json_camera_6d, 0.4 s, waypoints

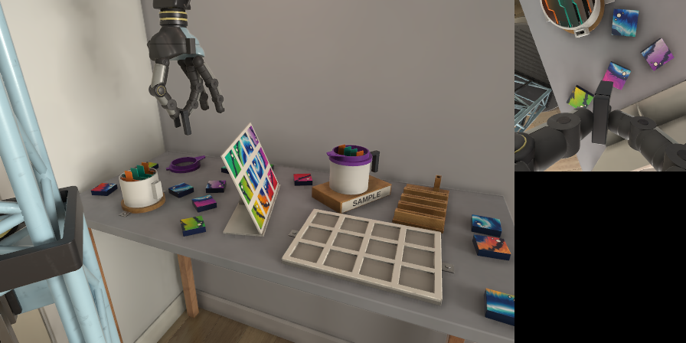R -181 -149 784, 0 94 33, 69 -24 68, 9, tips 0 -17 175, 30 94 176, 0 15 178, -30 95 176. Base. Camera 420, -5 -92 -39
{"arm": {"position": [-0.181, -0.149, 0.784], "rotation": [-0.722, -0.229, 0.653, 0.692, -0.239, 0.681], "gripper": 0.009, "thumb": [0.000, -0.017, 0.175], "index": [0.030, 0.094, 0.176], "middle": [0.000, 0.015, 0.178], "ring": [-0.030, 0.095, 0.176]}, "base": [0.000, 0.000, 0.000]}

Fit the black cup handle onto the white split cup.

{"arm": {"position": [-0.240, -0.066, 0.816], "rotation": [-0.895, -0.127, 0.427, 0.445, -0.303, 0.843], "gripper": 0.000, "thumb": [0.000, -0.010, 0.173], "index": [0.030, 0.094, 0.176], "middle": [0.000, 0.004, 0.173], "ring": [-0.030, 0.095, 0.176]}, "base": [0.000, 0.000, 0.001]}
